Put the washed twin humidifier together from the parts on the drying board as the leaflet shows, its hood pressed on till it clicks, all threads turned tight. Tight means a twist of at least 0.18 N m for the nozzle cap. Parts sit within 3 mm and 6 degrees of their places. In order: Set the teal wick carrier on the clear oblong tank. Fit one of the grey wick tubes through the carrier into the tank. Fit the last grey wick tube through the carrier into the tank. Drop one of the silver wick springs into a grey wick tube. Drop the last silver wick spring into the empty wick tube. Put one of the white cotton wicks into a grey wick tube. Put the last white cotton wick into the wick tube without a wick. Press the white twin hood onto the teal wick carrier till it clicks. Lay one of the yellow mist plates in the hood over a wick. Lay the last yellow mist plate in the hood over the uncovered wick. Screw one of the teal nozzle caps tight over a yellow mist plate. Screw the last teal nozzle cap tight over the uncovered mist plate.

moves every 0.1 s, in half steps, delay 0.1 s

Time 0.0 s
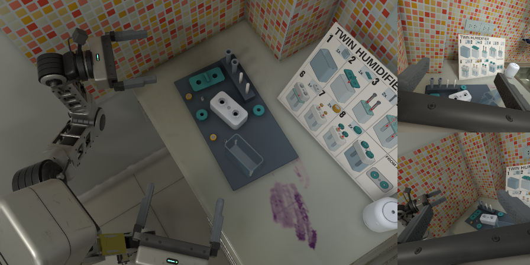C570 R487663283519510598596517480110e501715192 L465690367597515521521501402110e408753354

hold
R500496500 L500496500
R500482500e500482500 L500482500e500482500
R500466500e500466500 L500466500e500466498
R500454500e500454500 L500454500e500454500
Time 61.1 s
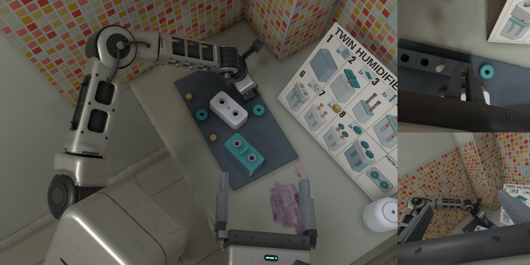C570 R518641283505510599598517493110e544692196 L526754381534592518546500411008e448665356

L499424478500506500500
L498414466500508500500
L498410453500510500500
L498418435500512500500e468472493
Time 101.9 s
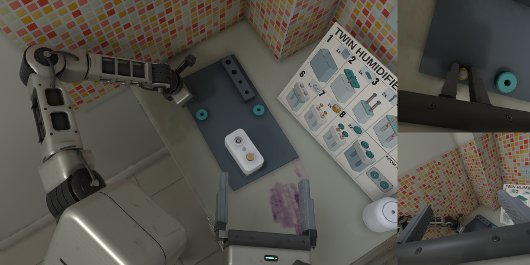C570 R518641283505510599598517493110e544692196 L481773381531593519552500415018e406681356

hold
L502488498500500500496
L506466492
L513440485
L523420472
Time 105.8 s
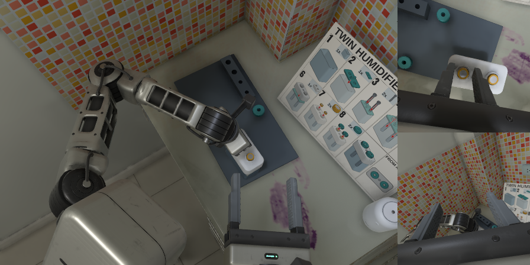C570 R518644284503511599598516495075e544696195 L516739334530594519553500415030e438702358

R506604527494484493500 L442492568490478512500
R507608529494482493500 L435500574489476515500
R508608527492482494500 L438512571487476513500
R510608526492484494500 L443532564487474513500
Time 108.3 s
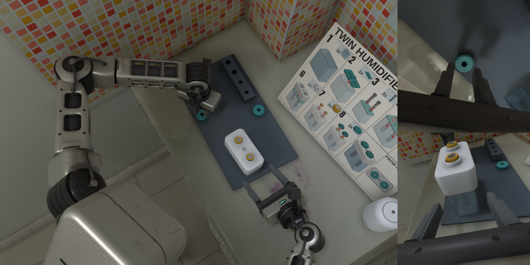C570 R528757313452537579586500552075e522733204 L490766364500600500588500452030e419695358

R481514527 L502532502
R475518536 L500538502
R477518534 L498530502
R479514533500500498500 L500516498
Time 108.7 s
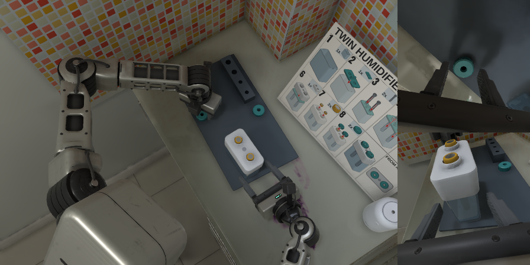C570 R525760317452537579586500552075e520733209 L490771364500600500588500452048e420697358

R482514529
R488508519
hold
L500500500
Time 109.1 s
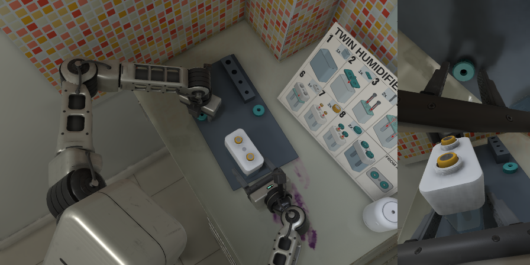C570 R521763323452538579585500552075e518732215 L490773364500600500588500452048e421698358

hold
hold
hold
R500500500500500500460 L500500500500500502460
R500500500500500500460 L500500500500500502460
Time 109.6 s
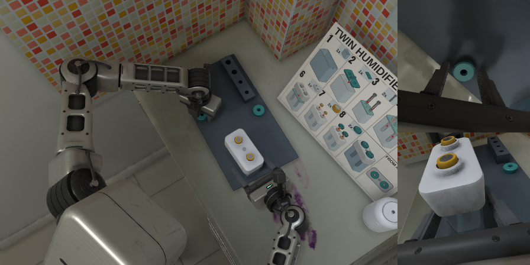C570 R521762323452538579586500552075e518732215 L490773364500600500588500452048e421698358

R500500500500500500460 L500500500500500500464
R502500500500500500490
R502500500500500500490 L502488500
R500500500500500500490 L505468495500498500500
L511442487500492500500
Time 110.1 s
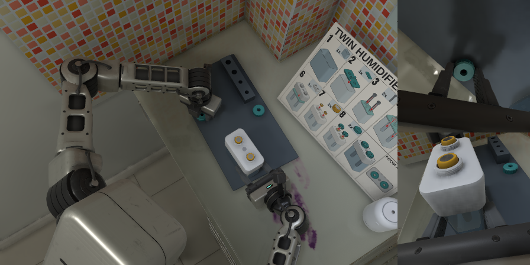C570 R521763323452538579585500552051e518732215 L490772364500600500588500452035e421698358

L519420475500484500500
L526410468500480500500
L527406465500480500500
L529408463498480500500
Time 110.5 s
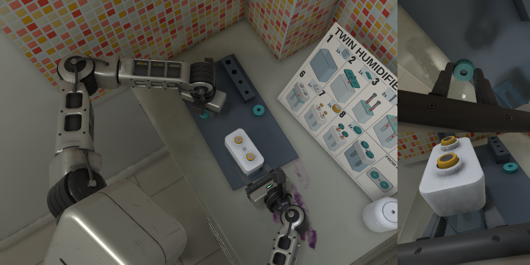C570 R521763323452538579585500552051e518732215 L494754358500600501593500463035e423696359

L532412460498478500500
L540426450500478500500e554510502
L549448436500478500500e571516498
L557470426500478500500e579510497
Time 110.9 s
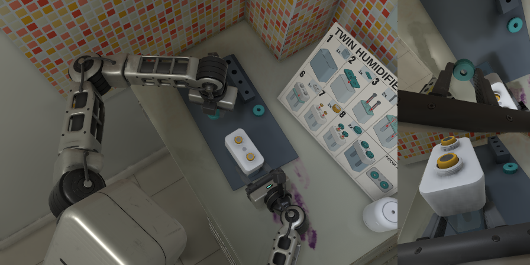C570 R521763323452538579585500552051e518732215 L501738350501600500597499476035e430697359

L562490421500480500500e584508491
L564502420500480500500e585502487
L564510418498480500500e582496484
L556512428498482500500e572492482
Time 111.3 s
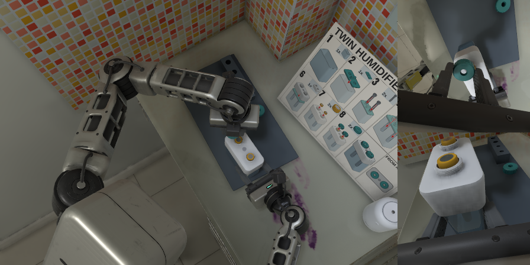C570 R521763323452538579585500552051e518732215 L513735333500600501600500492035e448699357

L543510445500486498500
L525506466500492498500
L511504485
hold
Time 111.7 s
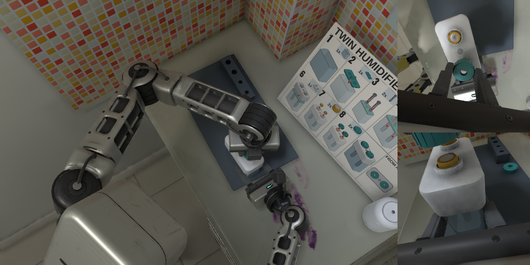C570 R521763323452538579585500552051e518732215 L523737321500600500600500502035e460698353

L500500500500500500500
hold
hold
L500512500
L500522500
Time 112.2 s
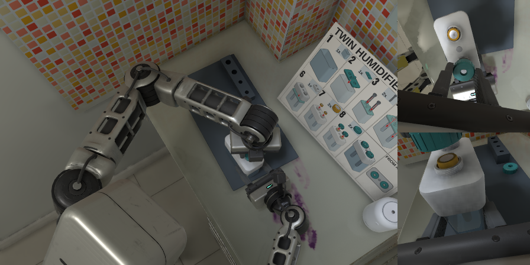C570 R521763323452538579585500552051e518732215 L523737321500600500600500502035e460698353

L500522502
L500516502
L498514500
L498512498500506500500
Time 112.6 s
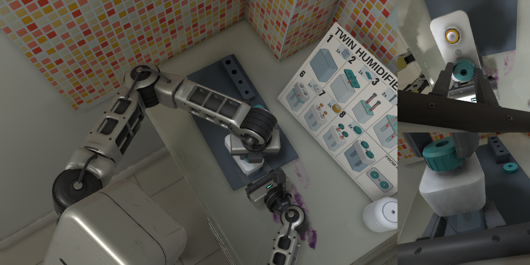C570 R521763323452538579585499552051e518732215 L523741321500600500600500502035e459700353

L500508500500542500500
L500506500500582500500
L500504500500602500500
L500504500500606500500
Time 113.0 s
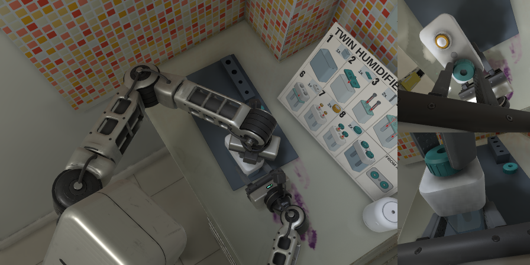C570 R521763323452538579586499552051e518732215 L523742321500600500593500464035e459700353

L500504500500606500500
L500504500500606500500
L500502500500606500500
L500502500500606500500
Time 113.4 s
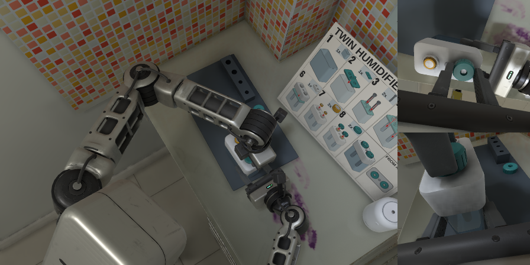C570 R521763323452538579586500552051e518732215 L523742321500600500542500409035e459699354

L500502500500606500500
L500502500500606500500
L500502500500606500500
L500502500500606500500
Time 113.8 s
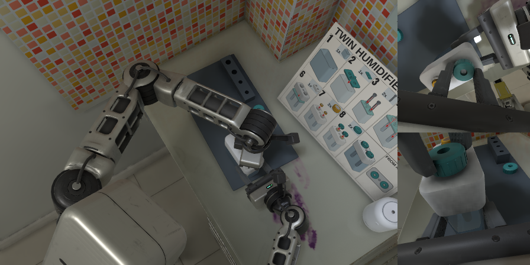C570 R521763323452538579586500552051e518732215 L523742321500600500466500406035e459698354

L500502500500606500500
L500502500500606500500
L500502500500606500500
L500502500500606500500e500488502
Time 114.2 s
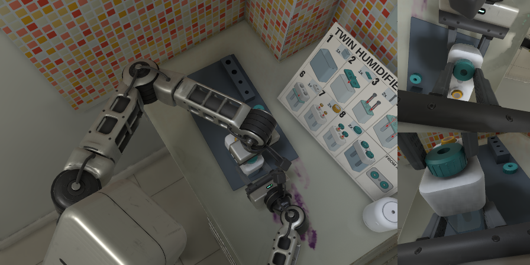C570 R521763323452538579586499552051e518732215 L523742321500600500406500465035e459697354

L500502500500606500500
L500502500500606500500
L500502500500604500500
L500502500500604500500
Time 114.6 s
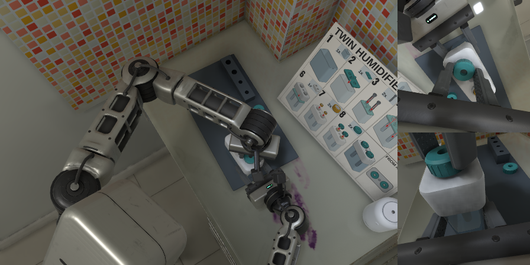C570 R521763323452538579586499552051e518732215 L523742321500600500405500532035e459695354

L500502500500604500500
L500502500500606500500
L500502500500606500500
L500502500500604500500
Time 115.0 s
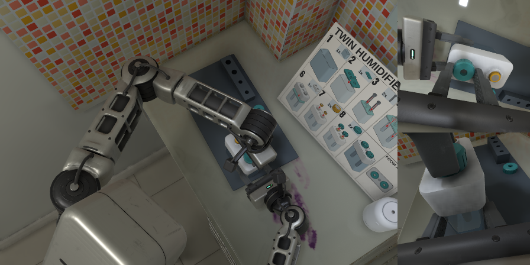C570 R521763323452538579586499552051e518732215 L523742321500600500454500589035e459694355

L500502500500604500500
L500502500500598500500
L500502500500562500500
L500502500500524500500
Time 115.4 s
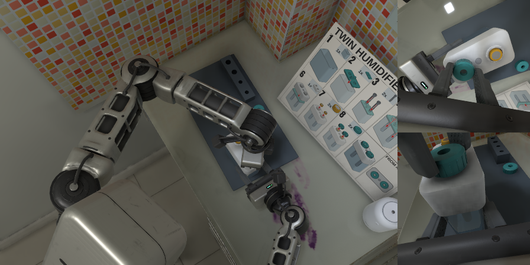C570 R521763323452538579586500552051e518732215 L523742321500600500523500597035e459694355

hold
hold
L500502500500498500510
hold
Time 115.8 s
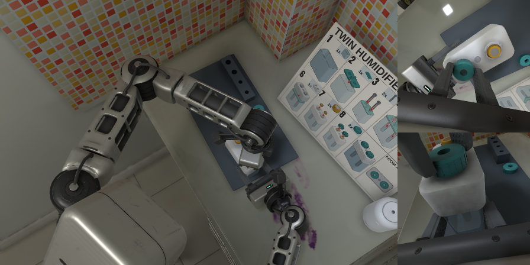C570 R521763323452538579586500552051e518732215 L523742321500600500528500596038e459694355

hold
L500502500500500500500
L500504500500492500500
L500502500500454500500
L500500500500414500500
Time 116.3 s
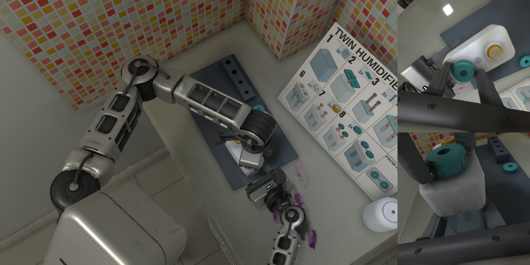C570 R521763323452538579586500552051e518732215 L523743321500600500522500598045e459694355

L500500500500392500500
L500500500500388500500e502498500
L500500500500388500500
L500500500500386500500
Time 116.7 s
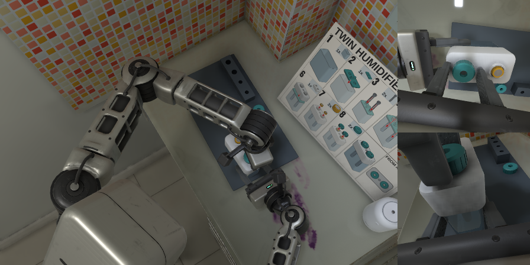C570 R521763323452538579585500552051e518732215 L523743321500600500456500590045e459695355

L500500500500386500500
L500500500500388500500
L500500500500388500500
L500500500500388500500
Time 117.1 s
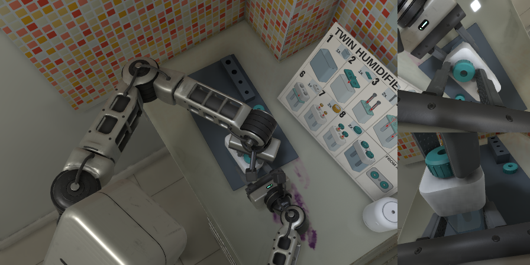C570 R521763323452538579585500552051e518732215 L523743321500600500404500528045e459695354

L500500500500388500500
L500500500500388500500
L500500500502388500500
L500500500502388500500
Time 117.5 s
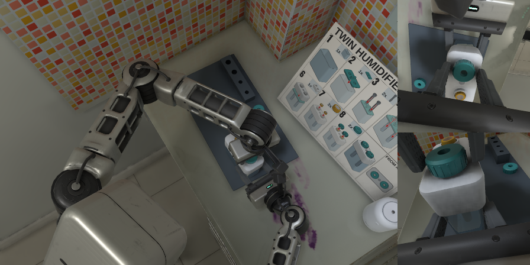C570 R521763323452538579585500552051e518732215 L523743321500600500414500448045e459697354

L500500500500388500500
L500500500500386500500
L500500500500386500500e498500500
L500500500500388498500
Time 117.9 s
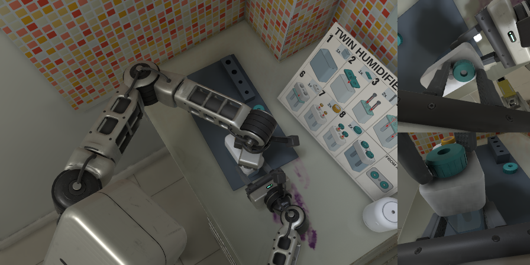C570 R521763323452538579585500552051e518732215 L523743321500600500480500402045e459698354

L500500500500388500500
L500500500500388500500
L500500500500388500500
L500500500500388500500
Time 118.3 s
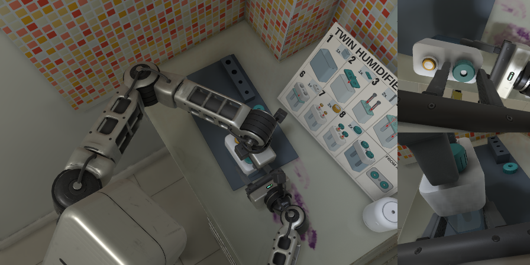C570 R521763323452538579585500552051e518732215 L523743321500600500559500419045e459699354

L500500500500386500500
L500502500500386500500
L500500500500388500500
L500500500500388500500
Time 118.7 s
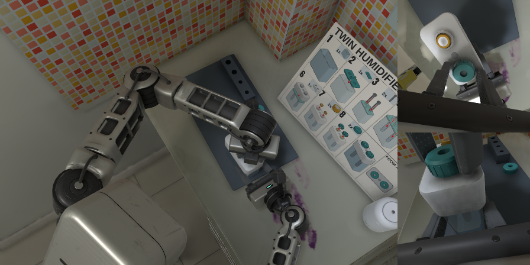C570 R521763323452538579585500552051e518732215 L523743321500600500599500489045e459701353

L500500500500388500500
L500500500500396500500
L500500500500434500500e502498500
L500500500500474500500
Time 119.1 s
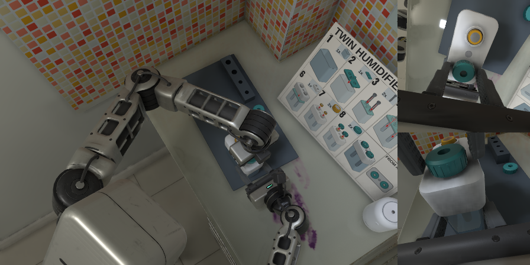C570 R521763323452538579585500552051e518732215 L523743321501600500573499569045e459703353

hold
L500500500
L500500500500502500460
L500500500500502500460
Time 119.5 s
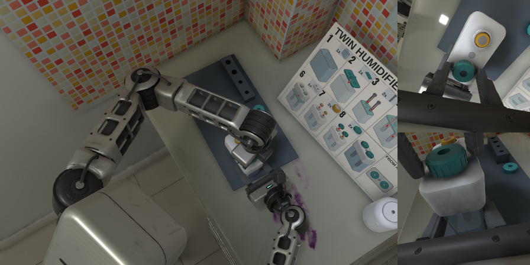C570 R521763323452538579585500552051e518732215 L523743321500600500569500572045e459702353

L500500500500500500465
hold
L500500500500506500500
L500500500500544500500
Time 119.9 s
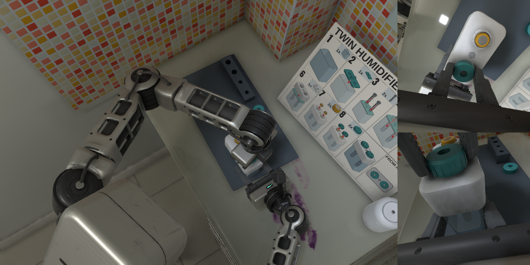C570 R521763323452538579585500552051e518732215 L523743321500600500569500572035e459702353

L500500500500584500500
L500500500500602500500
L500500500500604502500
L500500500500606502500
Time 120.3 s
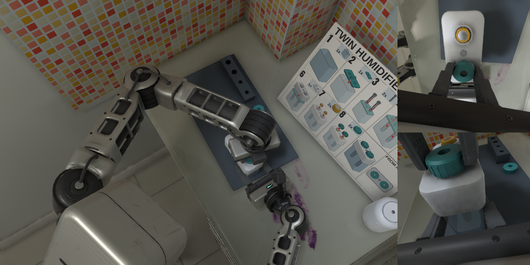C570 R521763323452538579586500552051e518732215 L523743321500600500598500521035e459701353

L500500500500606500500
L500500500500606500500
L500500500500606500500
L500500500500606500500
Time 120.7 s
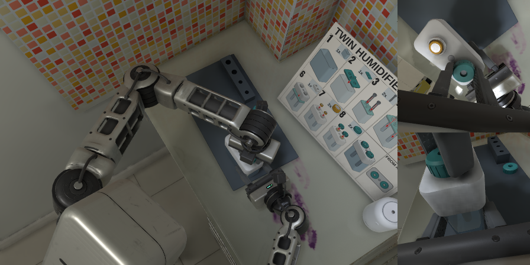C570 R521762323452538579586500552051e518732215 L523743321500600500584500446035e459700353

L500500500500606500500
L500500500500606500500
L500500500500606500500
L500500500502606500500
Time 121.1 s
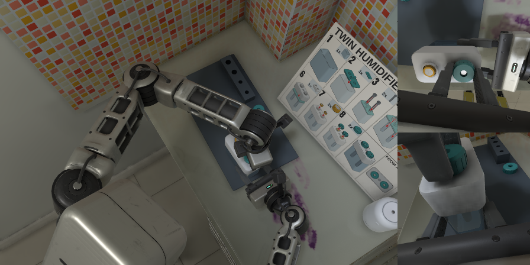C570 R521763323452538579586500552051e518732215 L523743321500600500522500402035e459699354

L500498500502606500500
L500498500500606500500
L500500502500606500500
L500498500502606500500
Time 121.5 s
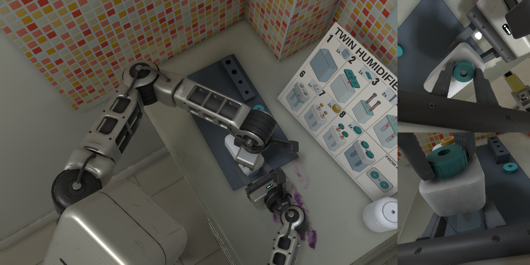C570 R521763323452538579586500552051e518732215 L523743321500600500439500421035e459698354

L500498500502606500500
L500498500500606500500
L500498500500606500500
L500498500500606500500e502488502
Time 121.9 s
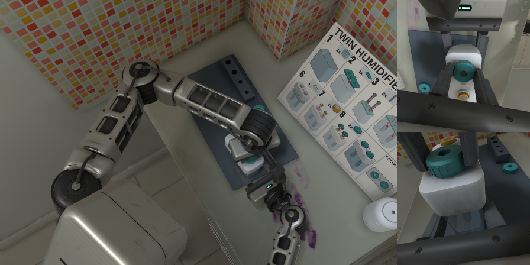C570 R521762323452538579586499552051e518732215 L523743321500600500403500477035e459697354

L500498500500606500500
L500498500500606500500
L500498500500608500500
L500498500500608500500
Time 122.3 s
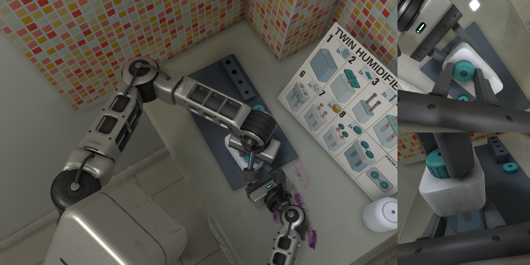C570 R521762323452538579586499552051e518732215 L523743321500600500415500552035e459695354

L500498500500606500500
L500498500500606500500
L500498500500606500500
L500498500500606500500
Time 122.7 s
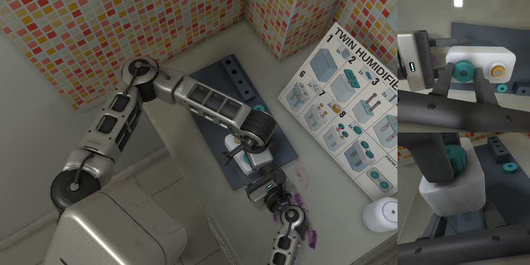C570 R521762323452538579586500552051e518732215 L523743321500600500476500597035e459694355

L500498500500598500500
L500498500500562500500
L500498500500524500500
hold
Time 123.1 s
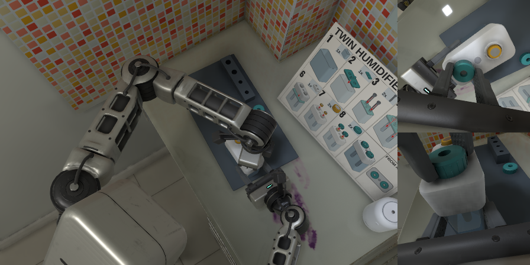C570 R521762323452538579586500552051e518732215 L523743321500600500533500595035e459694355

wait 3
L500496500
hold
hold
L500496500500500500510
hold
hold
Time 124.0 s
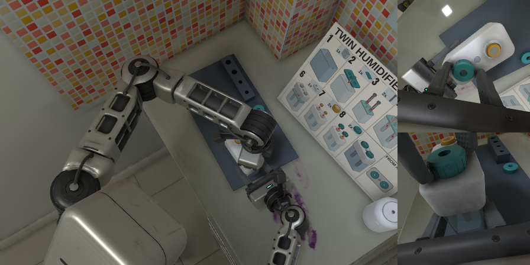C570 R521763323452538579585499552051e518732215 L523743321500600500533500594045e459694355

hold
L500502500500476500500
L500502500500434500500
L500500500500402500500e500498500
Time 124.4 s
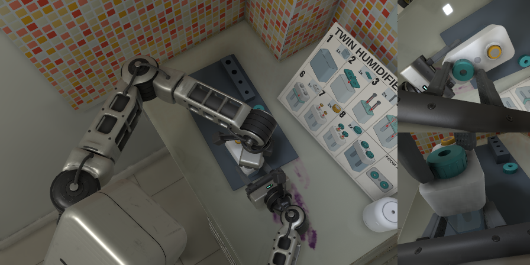C570 R521763323452538579585500552051e518732215 L523743321500600500520500598045e459694355

L500500500500392500500
L500500500500390500500
L500500500500390500500
L500500500500390500500
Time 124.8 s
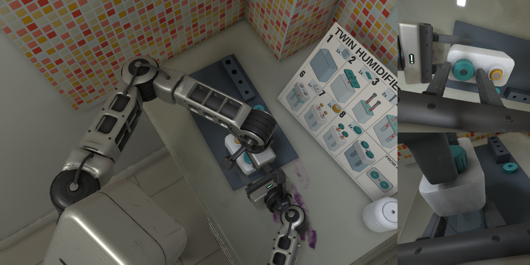C570 R521763323452538579585500552051e518732215 L523743321500600500445500583045e459694355

L500500500500390500500
L500500500500390500500
L500500500500392500500
L500500498500392498500
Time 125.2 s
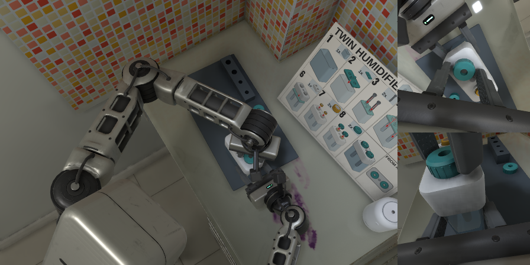C570 R521763323452538579585500552051e518732215 L523743321500600500402500517045e459695354

L500500498500390498500
L498500500500414500500
L500500502500458500500
hold
